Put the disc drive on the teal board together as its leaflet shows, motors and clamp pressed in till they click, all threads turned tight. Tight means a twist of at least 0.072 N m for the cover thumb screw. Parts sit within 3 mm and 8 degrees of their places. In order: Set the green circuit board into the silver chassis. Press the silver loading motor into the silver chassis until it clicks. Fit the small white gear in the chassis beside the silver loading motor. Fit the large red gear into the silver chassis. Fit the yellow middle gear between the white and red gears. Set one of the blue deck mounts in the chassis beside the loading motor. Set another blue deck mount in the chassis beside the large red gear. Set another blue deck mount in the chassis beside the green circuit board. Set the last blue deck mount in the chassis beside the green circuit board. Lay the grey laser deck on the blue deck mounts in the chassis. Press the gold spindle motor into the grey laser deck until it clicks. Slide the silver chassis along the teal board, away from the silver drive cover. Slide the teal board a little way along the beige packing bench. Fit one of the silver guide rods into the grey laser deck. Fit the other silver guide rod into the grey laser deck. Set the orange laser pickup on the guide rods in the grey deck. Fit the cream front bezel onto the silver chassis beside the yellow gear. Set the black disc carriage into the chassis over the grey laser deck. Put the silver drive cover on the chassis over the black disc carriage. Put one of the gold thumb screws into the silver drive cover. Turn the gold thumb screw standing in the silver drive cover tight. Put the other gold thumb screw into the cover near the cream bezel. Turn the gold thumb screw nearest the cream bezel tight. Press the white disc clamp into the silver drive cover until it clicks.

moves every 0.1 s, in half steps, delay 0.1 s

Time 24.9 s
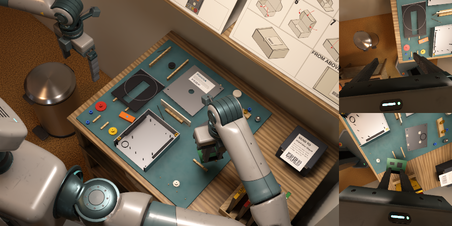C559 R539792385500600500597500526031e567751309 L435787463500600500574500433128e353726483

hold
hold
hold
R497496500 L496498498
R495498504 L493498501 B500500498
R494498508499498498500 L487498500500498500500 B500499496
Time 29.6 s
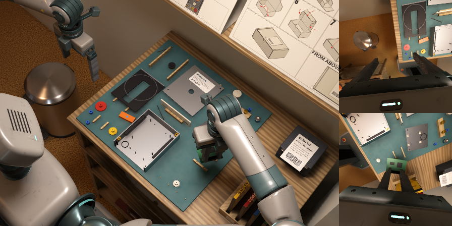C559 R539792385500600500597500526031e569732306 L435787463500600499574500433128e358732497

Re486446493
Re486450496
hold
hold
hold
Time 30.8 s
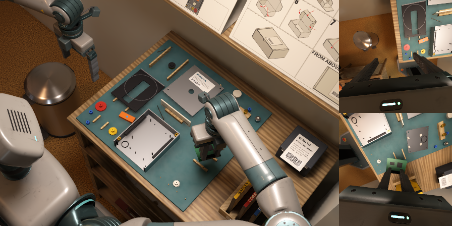C559 R536792389500600500594500533031e567723312 L435787463500600499574500433128e358732497

R430540572503390500500e496510606
R429542574503382500500
R429542574503378500500
R429544574503378500500
R430544575501378502500e481536613
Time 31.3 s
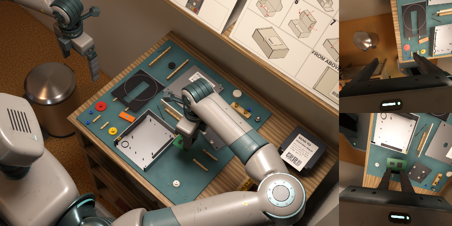C559 R521801405500600499540500592031e565727336 L435787463500600499574500433128e358732497

R430544575501378502500e475534610
R429544574503378500500e470534607
R430542572503380500500e468538601
R438538563503392500500e467540591
R447534552503410500500e470536576
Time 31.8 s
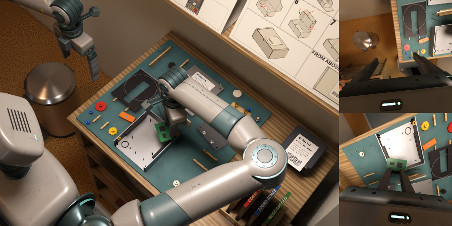C559 R506811421500600499452501588031e559734359 L435787463500600499574500433128e358732497

R468538533503442500500e482532547
R485542516
R496546501
R500542497
R500528497
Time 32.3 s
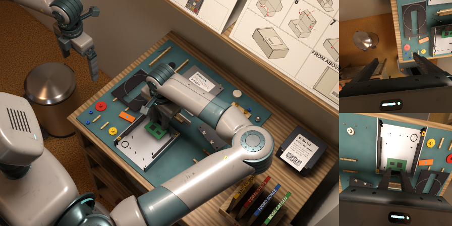C559 R501820427500600500426500567031e557740365 L435787463500600499574500433128e358732497

R500512497500500500500
R500502497
hold
hold
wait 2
R502498496
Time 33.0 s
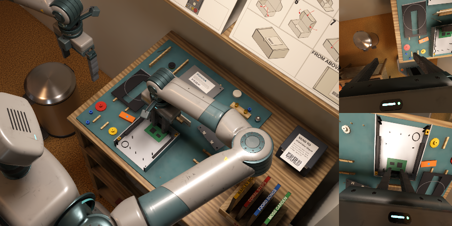C559 R501823427500600500426500567031e557742365 L435787463500600499574499433128e358732497

hold
R503498497
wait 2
R500498497
hold
R499500498
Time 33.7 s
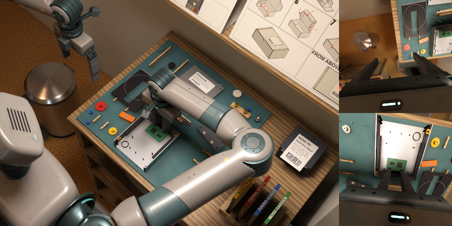C559 R501823427500600500426500567031e557742365 L435787463500600499574499433128e358732497

R497502500
R496506501
R497510500
R499512498
R500512497
R500510497
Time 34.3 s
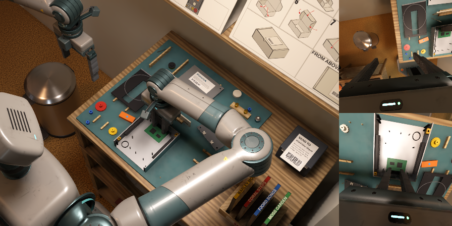C559 R501825427500600500426500567031e557743365 L435787463500600499574499433128e358732497

hold
hold
hold
R500498497
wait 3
R500500497500500500510
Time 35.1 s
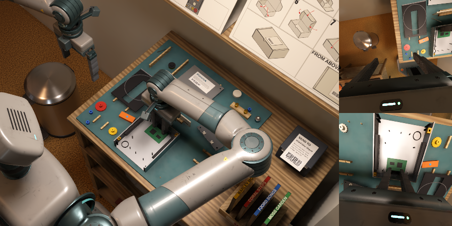C559 R501826427500600500426500567031e557743365 L435787463500600499574499433128e358732497

R500500497500500500503
R500498497
R499478498
R502450499
R507418499
